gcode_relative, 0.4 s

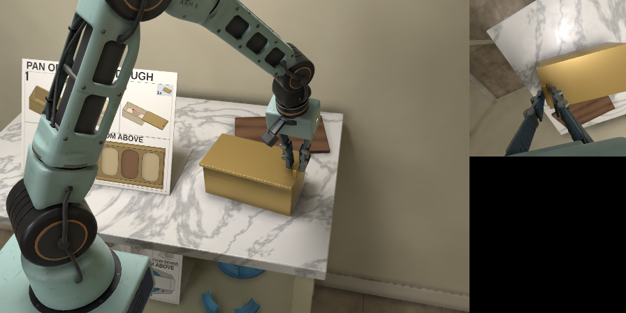R 444 -314 1013, 25 -6 -97, 18 98 -1, 19. Base. Camera -364 -389 1684, 75 20 -63, 23 -97 -3

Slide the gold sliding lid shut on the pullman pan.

G91 G1 X-10.0 Y0.4 Z54.2 A-0.2 B-0.1 C0.0 S66.4
